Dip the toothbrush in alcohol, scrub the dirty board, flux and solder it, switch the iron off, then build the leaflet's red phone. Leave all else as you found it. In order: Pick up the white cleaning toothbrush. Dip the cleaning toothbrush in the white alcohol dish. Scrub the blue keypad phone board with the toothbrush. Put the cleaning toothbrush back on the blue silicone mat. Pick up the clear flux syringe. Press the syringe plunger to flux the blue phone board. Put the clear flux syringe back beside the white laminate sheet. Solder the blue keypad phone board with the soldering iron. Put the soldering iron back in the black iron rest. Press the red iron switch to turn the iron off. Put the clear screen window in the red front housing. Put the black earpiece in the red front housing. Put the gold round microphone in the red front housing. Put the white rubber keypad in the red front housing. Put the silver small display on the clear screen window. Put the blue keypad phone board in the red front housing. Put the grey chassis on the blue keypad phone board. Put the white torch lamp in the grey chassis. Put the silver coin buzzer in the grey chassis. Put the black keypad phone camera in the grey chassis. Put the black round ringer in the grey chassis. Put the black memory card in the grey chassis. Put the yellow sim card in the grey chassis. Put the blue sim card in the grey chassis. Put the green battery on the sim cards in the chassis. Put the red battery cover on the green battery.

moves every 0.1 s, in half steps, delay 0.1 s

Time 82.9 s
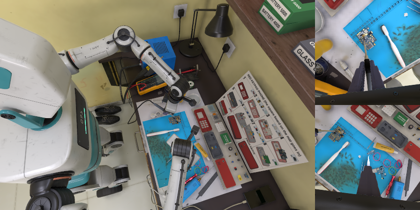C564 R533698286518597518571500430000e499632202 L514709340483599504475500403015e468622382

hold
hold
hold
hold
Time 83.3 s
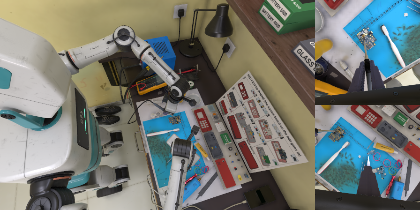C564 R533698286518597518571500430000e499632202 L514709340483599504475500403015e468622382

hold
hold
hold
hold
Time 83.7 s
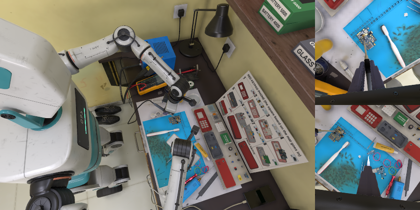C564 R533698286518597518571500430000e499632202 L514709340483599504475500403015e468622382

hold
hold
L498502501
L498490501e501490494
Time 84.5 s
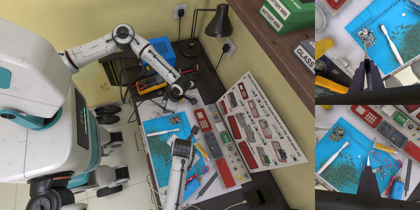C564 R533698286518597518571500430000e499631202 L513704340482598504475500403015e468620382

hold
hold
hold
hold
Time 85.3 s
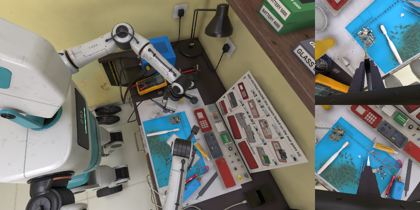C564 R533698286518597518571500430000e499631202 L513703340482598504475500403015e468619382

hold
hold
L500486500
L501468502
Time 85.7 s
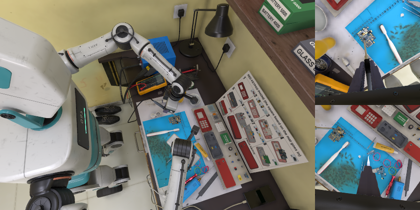C564 R533698286518597518571500430000e499631202 L513703340482598504475500403015e468619382

L506444506500498496500
L511426514498494489500e479454519
L526420533496488479500
L541426552493480467500
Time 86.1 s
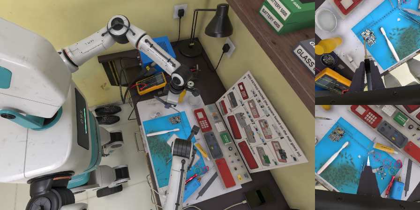C564 R533698286518597518571500430000e499631202 L516689343489599503478500402015e465612385

L553442568493476457500
L560456578496474453500
L558470586498474456500e441488560
L554482591499474462500e447496551
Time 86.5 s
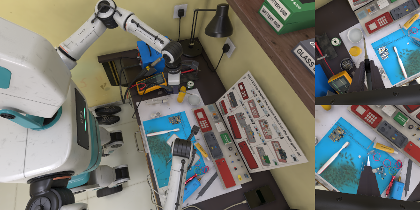C564 R533698286518597518571500430000e499631202 L527678358521598500497500400015e453606399

L549494594501474468500e459510543
L544506598501476473500e466514536
L540516598504478476500e474516529
L539522597504480481500e481518522
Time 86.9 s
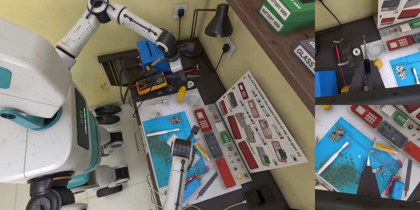C564 R533698286518597518571500430000e499631202 L538677379542590506515500401015e444607408

L537536590505484485500
L538546585502488489500
L537558576503492493500
L535566565502496496500
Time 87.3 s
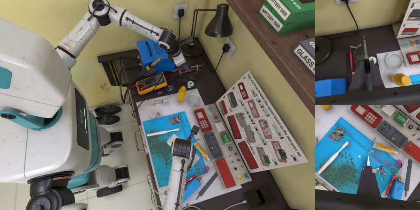C564 R533698286518597518571500430000e499631202 L546686399550586513526500403015e442613412

L530564550
L521554536
L511542521
L507536510e508512495
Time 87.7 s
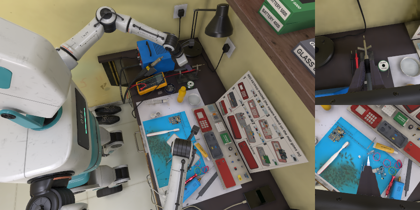C564 R533698286518597518571499430000e499631202 L551699409551585514527500404015e445622412

L504534502
L500532500
L498528501
L500520500500500500525
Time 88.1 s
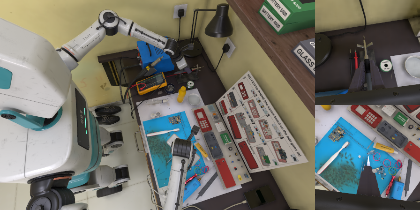C564 R533698286518597518571500430000e499632202 L552706410551585515527500404015e447625411

L502510499
hold
L500500500
hold
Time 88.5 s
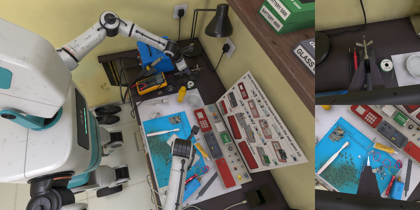C564 R533698286518597518571500430000e499632202 L552708410551585514527500404019e448626410

hold
hold
hold
hold
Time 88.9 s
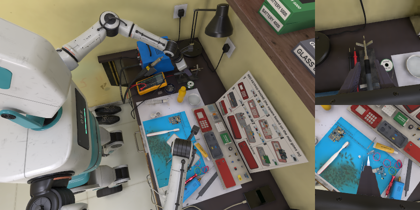C564 R533698286518597518571500430000e499632202 L552708410551585515527500404040e448626411

hold
L492488498
L482472495
L468450492
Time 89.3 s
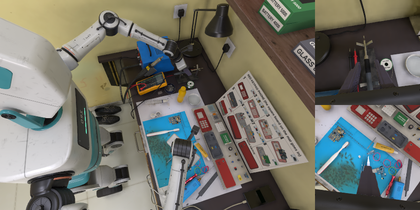C564 R533698286518597518571500430000e499632202 L551707409551585515527500404040e447626411

L457432485498500504460
L446422480497500509500e460450516
L442418476495500515500
L438420474496500519500
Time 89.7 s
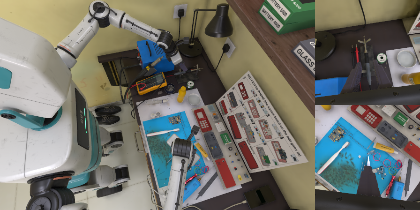C564 R533698286518597518571500430000e499632202 L541692406548587513527500404024e439618415

L434424471494500523500
L428426473494500523500
L421432477494500520500
L411444488496498517500e452476514
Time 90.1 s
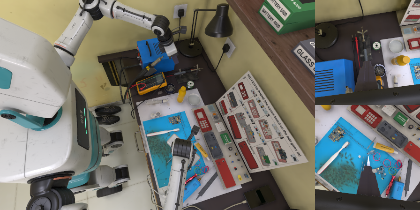C564 R533698286518597518571500430000e499632202 L526675400535593510527500404000e433610416

L405458500498496511500e436486522
L399474510498496504500e421504529
L396488520500496500500e407520534
L398498526501494497500
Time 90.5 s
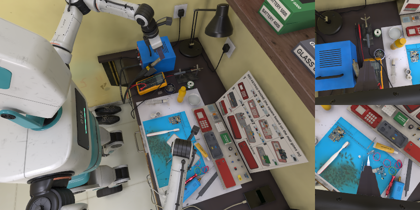C564 R533698286518597518571500430000e499632202 L506667401530595509530500404000e418607421

L400502529502494496500
L404510536503494493500
L408518543503494491500
L417530552504494488500
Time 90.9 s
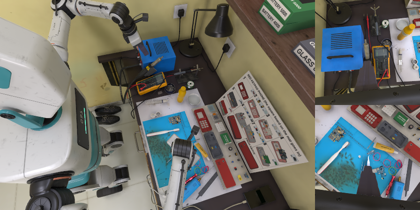C564 R533698286518597518571500430000e499631202 L485668408535593513534500406000e396619427

L428542558506494484500
L442554566509494480500e396624465
L456560569509494477500
L465560568509496477500
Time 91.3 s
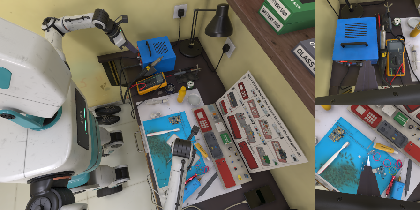C564 R533698286518597518571500430000e499631202 L470677421548586519538500407000e372643424

L469556563509496480500
L478542547507496486500e449554447
L488526529506498491500e473534465
L494512513504498495500
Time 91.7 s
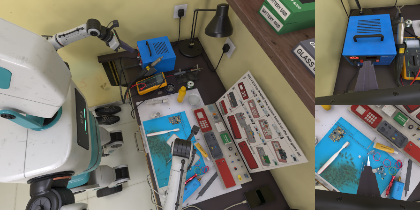C564 R533698286518597518571500430000e499632202 L465688432558578525540500408000e356661410

L498504504
hold
hold
L498514504500502500500
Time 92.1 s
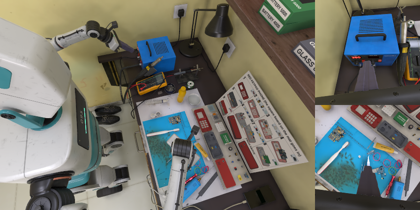C564 R533698286518597518571500430000e499631202 L464689433559576526540500408000e354663408

L498532511501504497500
L496556519501504494500e479522471
L495572525503506493500e477526465
L504570524503506493500e485522474
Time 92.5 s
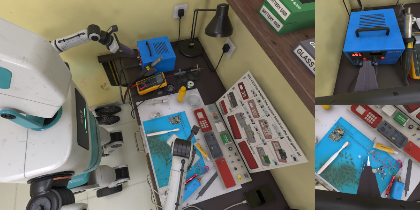C564 R533698286518597518571500430000e499632202 L464698436562575525538500407000e352665405

L513556520503504493500e493502493
L520536513503502493500e499484510
L522520508502500496500e507486515
L519508504e511496514
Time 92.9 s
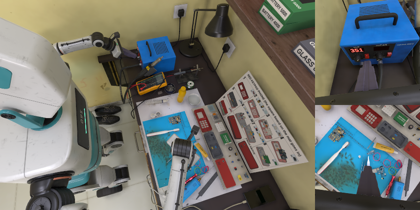C564 R533698286518597518571500430000e499631202 L467709440566571524535500406000e350666403

L517502504
L512500504
L511498502
hold
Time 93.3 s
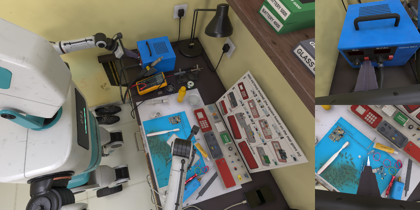C564 R533698286518597518571500430000e499632202 L469710441565571525535500406000e352665405

L506494501
L494490499
L484482494500500500500
L471466485498498504500
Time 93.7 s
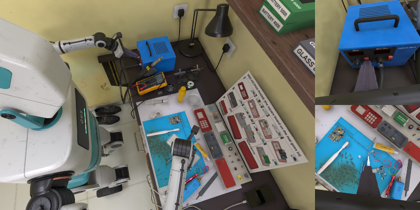C564 R533698286518597518571500430000e499632202 L469708441566571525535500406000e352665405

L466444477495496508500e486492493
L480430473497494509500e504488509
L497428473498494508500e519482526
L506442480499496506500e523482528
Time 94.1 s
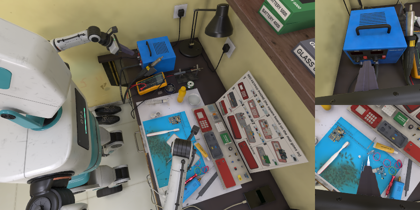C564 R533698286518597518571500430000e499632202 L464696436561575526538500408000e350663404

L504464488498498504500
L502482496
hold
L500500500
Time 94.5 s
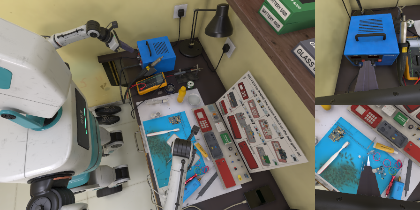C564 R533698286518597518571500430000e499632202 L464689434559577526540500408000e353660409

hold
R501500497 L499500498
R499496484499508503500 L500490493497500507500
R496490464498518504500 L499476484492504517500
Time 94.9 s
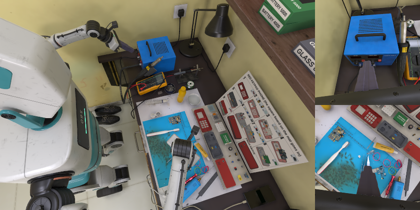C564 R533698285518597518571500430000e499632202 L464689433558577525540500408000e353660409

R492482436494534506500 L499456469487508532500
R488474412492546510500 L498438456483512544500
R489468398493552514500 L502430444482514550500
R487468392494556516500e462484446 L509430432484512549540
